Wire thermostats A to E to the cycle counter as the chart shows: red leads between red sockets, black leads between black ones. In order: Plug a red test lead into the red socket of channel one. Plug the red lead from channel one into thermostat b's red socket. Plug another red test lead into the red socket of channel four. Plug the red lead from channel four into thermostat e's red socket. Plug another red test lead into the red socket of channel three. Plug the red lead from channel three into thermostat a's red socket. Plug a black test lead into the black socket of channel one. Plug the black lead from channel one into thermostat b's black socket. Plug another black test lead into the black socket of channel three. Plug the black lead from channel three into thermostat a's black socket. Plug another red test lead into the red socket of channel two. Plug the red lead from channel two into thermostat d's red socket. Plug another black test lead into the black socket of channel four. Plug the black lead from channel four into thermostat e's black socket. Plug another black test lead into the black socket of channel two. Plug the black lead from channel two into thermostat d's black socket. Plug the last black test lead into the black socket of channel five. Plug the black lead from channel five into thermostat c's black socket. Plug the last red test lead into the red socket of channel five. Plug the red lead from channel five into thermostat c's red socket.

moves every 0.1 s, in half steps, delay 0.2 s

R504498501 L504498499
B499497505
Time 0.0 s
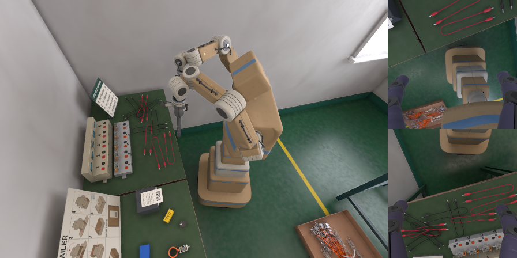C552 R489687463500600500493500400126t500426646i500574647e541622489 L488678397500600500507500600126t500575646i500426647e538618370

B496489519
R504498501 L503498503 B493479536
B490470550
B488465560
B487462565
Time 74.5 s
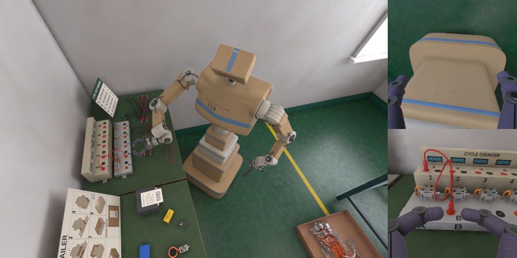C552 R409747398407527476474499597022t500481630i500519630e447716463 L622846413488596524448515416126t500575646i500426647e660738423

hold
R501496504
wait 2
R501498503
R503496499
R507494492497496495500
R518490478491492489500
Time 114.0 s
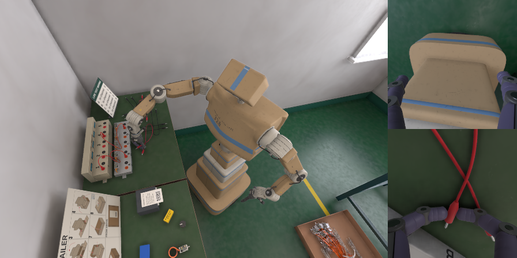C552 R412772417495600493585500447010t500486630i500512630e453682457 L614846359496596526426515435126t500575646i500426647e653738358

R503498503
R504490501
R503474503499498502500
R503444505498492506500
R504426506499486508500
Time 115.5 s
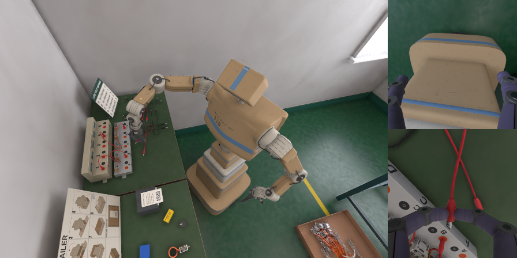C552 R412753419488599491591508459006t500487629i500510630e451670467 L614846359496596526426515435126t500575646i500426647e653738358

R508400521503474518500t500515490i500477484e518428540
R510400520504474518500i500477483e522432535
R510404520504476518500e527436532
R508402520504476518500e530440531
R508400520506474519500e531446527
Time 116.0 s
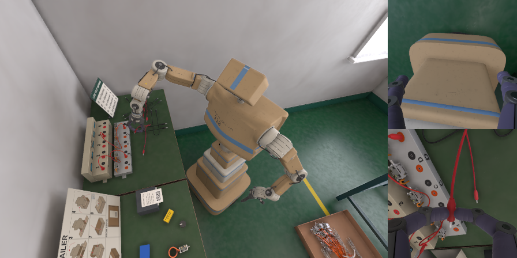C552 R414730423474596488595523480006t500488630i500510630e455654479 L614846359496596526426515435126t500575646i500426647e653738358

R509400518506474519500e537442523
R507402517506476519500e537446521
R508402515508478520500e536454518
R508400515508478520500
R508402515510478520500
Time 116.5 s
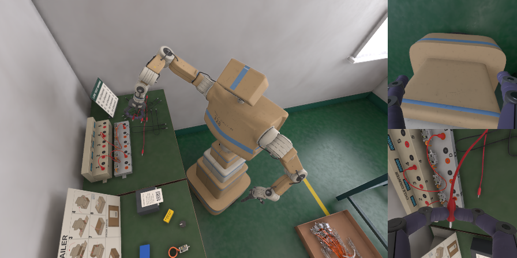C552 R415703428460591485591541504006t500488630i500510630e464638487 L614846359496596526426515435126t500575646i500426647e653738358

R506400515510476520500
R506400513510476520500e544458506
R507400511512478521500e552452501
R508396509513478523500e551456498
R511400506513478523500e546466494
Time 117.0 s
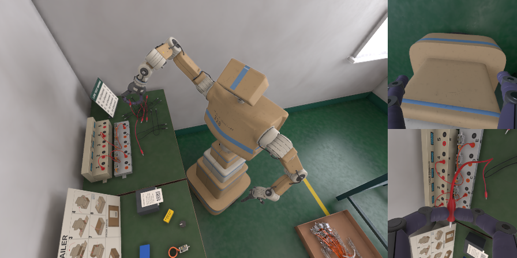C552 R416677432448583482579555527006t500488630i500510630e474628491 L614846359496596526426515435126t500575646i500426647e653738358

R511406504513478523500e543472491
R511408497515478524500e542472489
R515418494515480524500
R516434490514482521500
R515450488513486519500e515492488
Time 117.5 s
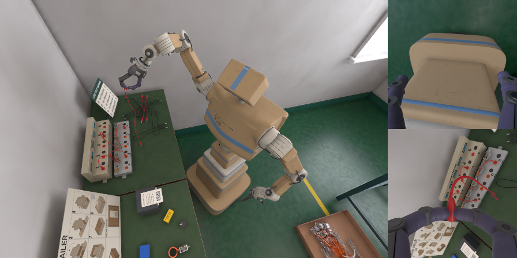C552 R418650432435573480558565549006t500488630i500510630e487618490 L614846359496596526426515435126t500575646i500426647e653738358

R513466487510488514500
R510480489507492511500
R506490494
R504496499
hold
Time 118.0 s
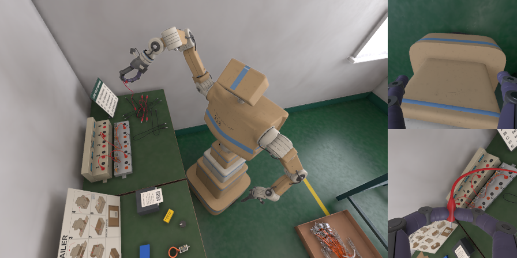C552 R421638429427565478540566563006t500488630i500510630e492615487 L614846359496596526426515435126t500575646i500426647e653738358

hold
hold
hold
hold
hold
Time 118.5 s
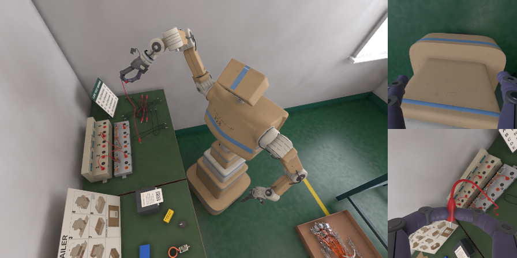C552 R422638429426564478540567563006t500488630i500510630e492615487 L614846359496596526426515435126t500575646i500426647e653738358

hold
hold
hold
hold
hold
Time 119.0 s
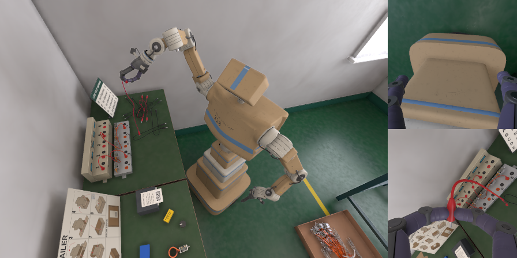C552 R422638429427564478540567563006t500488630i500510630e492615487 L614846359496596526426515435126t500575646i500426647e653738358

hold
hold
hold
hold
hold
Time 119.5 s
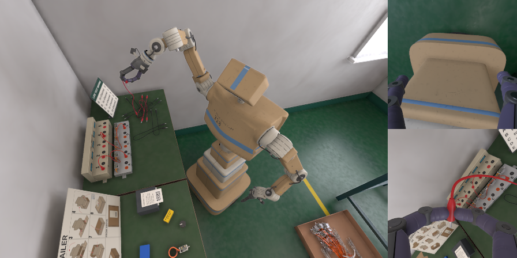C552 R422638429427564478540567563006t500488630i500510630e492615487 L614846359496596526426515435126t500575646i500426647e653738358

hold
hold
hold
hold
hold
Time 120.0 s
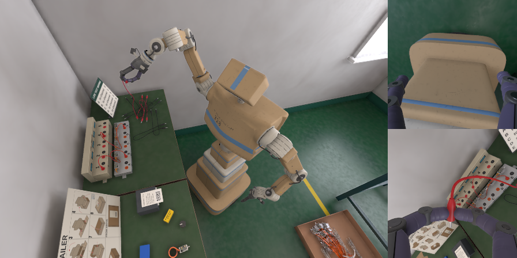C552 R422638429427564478540567563006t500488630i500510630e492615487 L614846359496596526426515435126t500575646i500426647e653738358

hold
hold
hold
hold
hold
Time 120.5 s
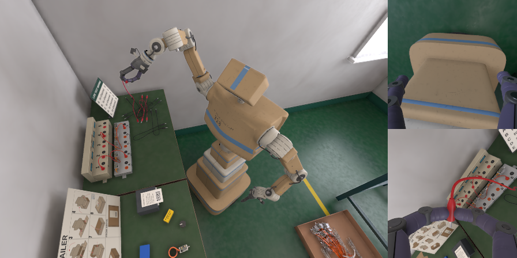C552 R422638429427564478540567563006t500488630i500510630e492615487 L614846359496596526426515435126t500575646i500426647e653738358

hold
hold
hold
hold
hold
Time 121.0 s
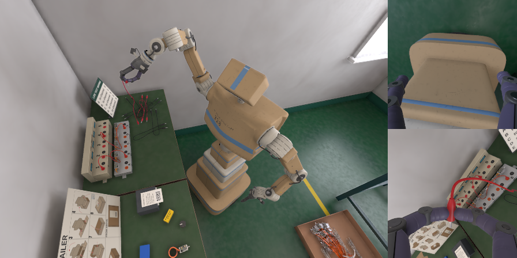C552 R422638429427564478540567563006t500488630i500510630e492615487 L614846359496596526426515435126t500575646i500426647e653738358

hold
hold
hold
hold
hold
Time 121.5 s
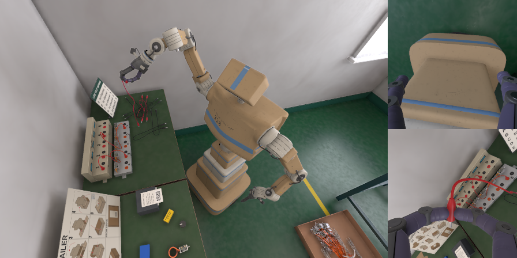C552 R422638429427564478540567563006t500488630i500510630e492615487 L614846359496596526426515435126t500575646i500426647e653738358

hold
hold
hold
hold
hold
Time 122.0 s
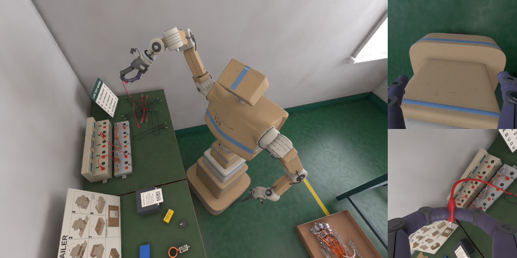C552 R422638429427564478540567563006t500488630i500510630e492615487 L614846359496596526426515435126t500575646i500426647e653738358

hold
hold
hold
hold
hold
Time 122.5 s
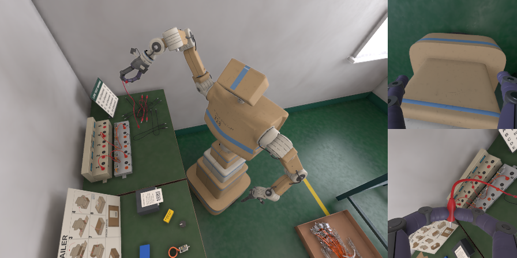C552 R422638429427564478540567563006t500488630i500510630e492615487 L614846359496596526426515435126t500575646i500426647e653738358

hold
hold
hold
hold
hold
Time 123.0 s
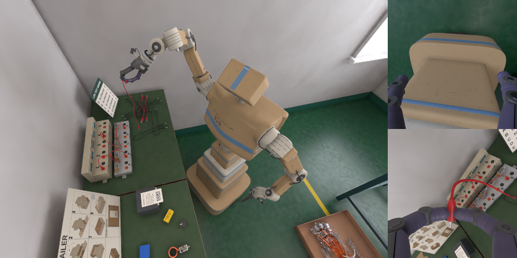C552 R422638429427564478540567563006t500488630i500510630e492615487 L614846359496596526426515435126t500575646i500426647e653738358

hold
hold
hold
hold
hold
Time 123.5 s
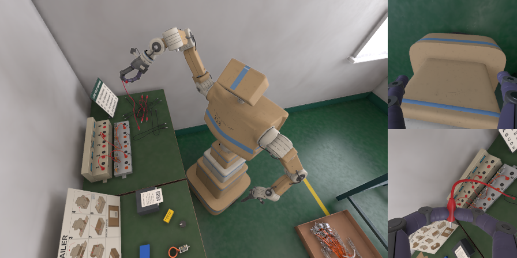C552 R422638429427564478540567563006t500488630i500510630e492615487 L614846359496596526426515435126t500575646i500426647e653738358

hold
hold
R509492490504494506500
R518490477510490514500
R533502458515486520500
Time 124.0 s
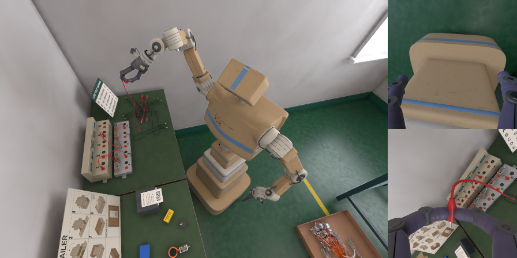C552 R422638429427564478540567563006t500488630i500510630e492615487 L614846359496596526426515435126t500575646i500426647e653738358

R545518441518484523500
R547540433520484523500
R543558432520486523500
R537572440516486520500e513494454
R532580449517488518500e513496447
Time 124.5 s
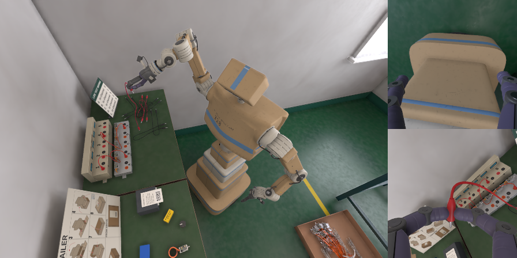C552 R430642416419554477519562576006t500488630i500510630e495614482 L614846359496596526426515435126t500575646i500426647e653738358

R521590463517490518500e501502439
R509594472517490518500
R490598484517490518500
R473594493517490518500
R453588501517492518500
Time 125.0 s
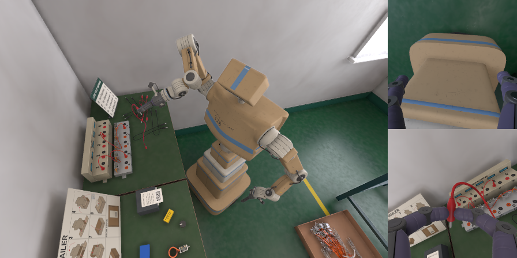C552 R436664402412541476500550587006t500488630i500510630e496614466 L614846359496596526426515435126t500575646i500426647e653738358

R439580507515492518500
R428568508514494515500e447548462
R419560509512496515500e440554476
R413552509512496515500e430560496
R410548510511496512500e423566517
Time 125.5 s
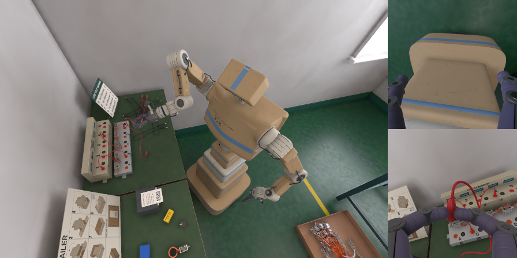C552 R423688401408530475486535593006t500488630i500510630e484625451 L614846359496596526426515435126t500575646i500426647e653738358

R408546510511496512500e418572538
R404546510511496512500e419580553
R403542512509498511500e432576560
R405540513509498511500e450566551
R405544513511496512500e463560536
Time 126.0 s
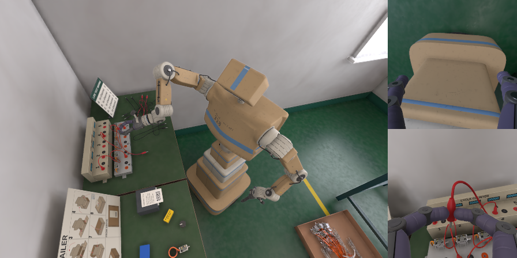C552 R398702402406523475480522595006t500488630i500510630e464644455 L614846359496596526426515435126t500575646i500426647e653738358

R408546512509496511500e472560520
R410552510509496511500e475572513
R417556508511496512500e476586503
R430566508511496512500e484592491
R441574506509496511500e494600479 Le499500497
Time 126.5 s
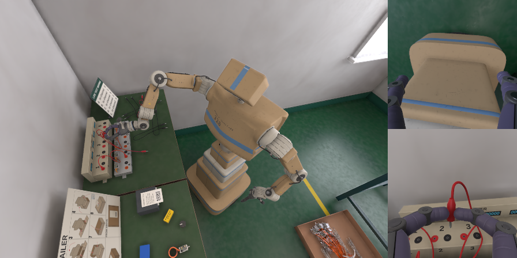C552 R373716405404516475477511597006t500488630i500510630e454662463 L614846359496596526426515435126t500575646i500426647e653738358

R461576504507496511500e501602477
R478570503506498508500e508596484
R491554503503498505500e509576490
R497536503501498503500e509552497
R499516502
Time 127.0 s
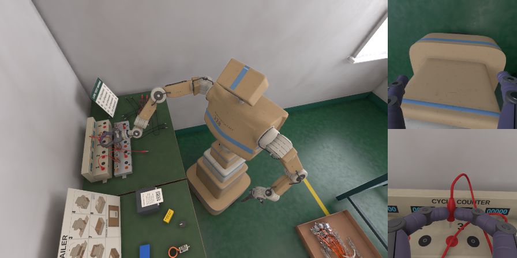C552 R360737406404509475475501597006t500488630i500510630e453688459 L614846359496596526426515435126t500575646i500426647e653738357

hold
Rt500516489i500476483
hold
hold
hold
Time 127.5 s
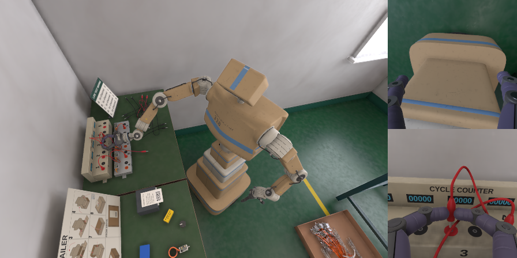C552 R359743406404509474474500597006t500488630i500510630e454695458 L614846359496596526426515435126t500575646i500426647e653738358

hold
R502494501
hold
hold
hold
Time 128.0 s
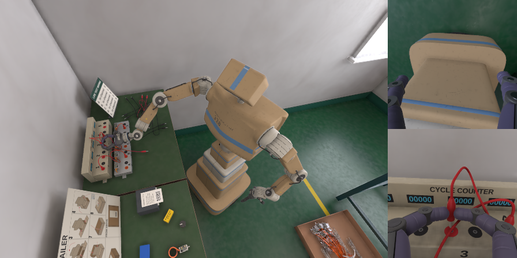C552 R359742406404509474474500597005t500488630i500509631e454695458 L614846359496596526426515435126t500575646i500426647e653738357

R503500503499500502500
R504504506499500504500
R503506505499500504500e504522499
R501504503e504524501
R499504502e504520499
R499504502e504518495
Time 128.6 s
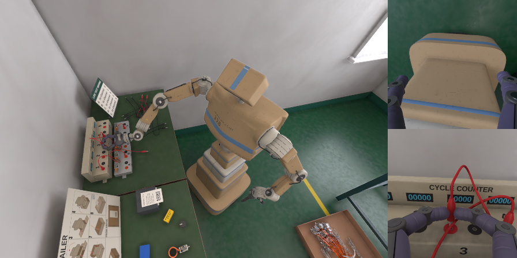C552 R359744406404507474474500597005t500488630i500509631e454698458 L614846359496596526426515435126t500575646i500426647e653738357

R500504500e505516497
R502504501e504516499
R501502503
hold
hold
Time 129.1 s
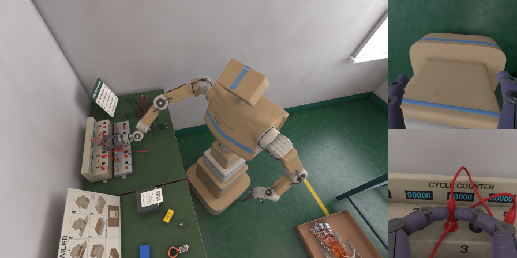C552 R359745406404507474474500597005t500488630i500509631e455700459 L614846359496596526426515435126t500575646i500426647e653738357

hold
R503508503
R503514503
R503512503
hold
hold
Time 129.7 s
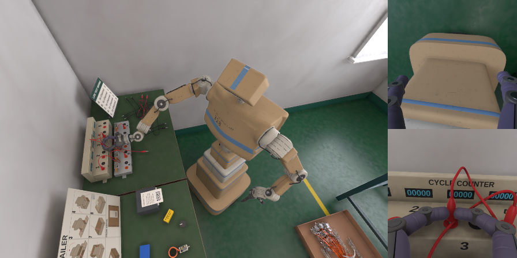C552 R359746406404506474474500597005t500488630i500509631e456702458 L614846359496596526426515435126t500575646i500426647e653738357

R501512503
R501518503e510526495
R501520503e510530495
R499516502e510526495
R499516502
R501520504
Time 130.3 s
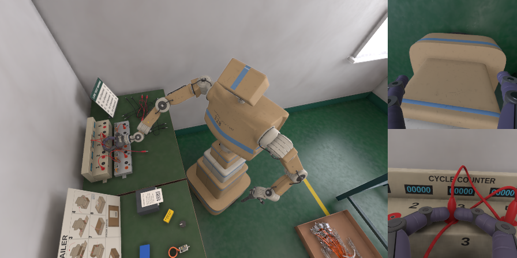C552 R359748406403506475474500597005t500488630i500509631e457706457 L614846359496596526426515435126t500575646i500426647e653738357

hold
hold
hold
R499504502
R499494502503500499500
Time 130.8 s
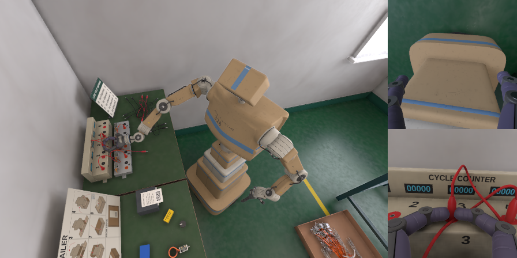C552 R359749406403505474474500597005t500488629i500509631e458708457 L614846359496596526426515435126t500575646i500426647e653738357

R499492502
hold
hold
Rt500516490
Rt500511493i500483488
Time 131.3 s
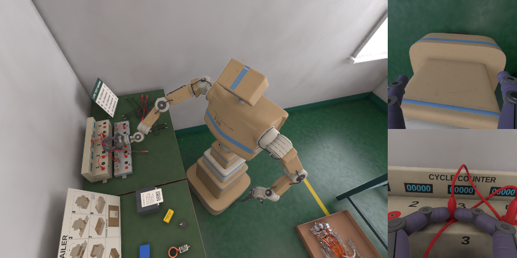C552 R359748406404507474474499597005t500488629i500509631e457705458 L614846359496596526426515435126t500575646i500426647e653738357

R499492504t500501498i500497495
Rt500493501i500508499
Rt500492502i500510500
Rt500492502i500511502
Rt500497500i500505501
R504496501t500500499
hold
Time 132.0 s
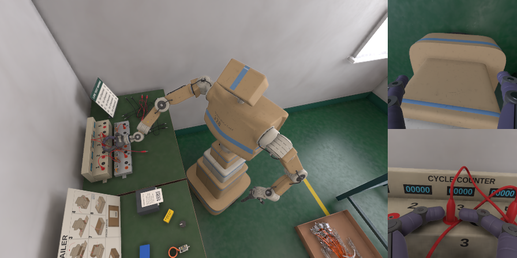C552 R359748406403506475474499597020t500481631i500517630e457705458 L614846359496596526426515435126t500575646i500426647e653738357

hold
R504496501501500498500
R512498502501500492500i500499500
R522502503501500484500
R534504505502500473500
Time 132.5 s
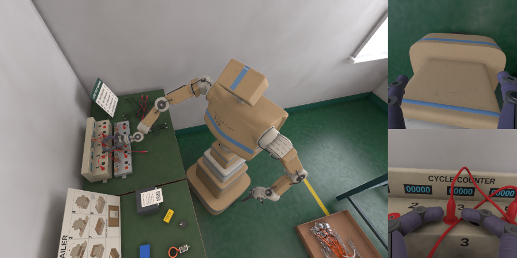C552 R359748406404507475474499597022t500481630i500519631e456705459 L614846359496596526426515435126t500575646i500426647e653738358

R544502502502500467500
R549502499504502463500
R549502499504502461500
R546498501504502463500
R546496501504502463500
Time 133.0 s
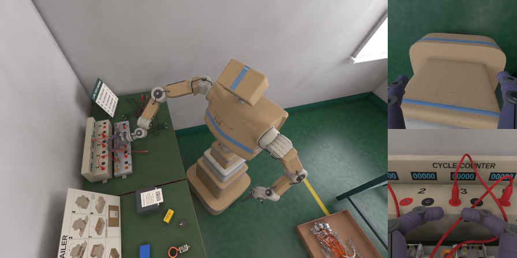C552 R368750406408531476476503597022t500481630i500519631e451694469 L614846359496596526426515435126t500575646i500426647e653738358

R546498501504502463500
R548498501504504463500
R547498503506504464500
R547496503506504462500
R548498501506506462500
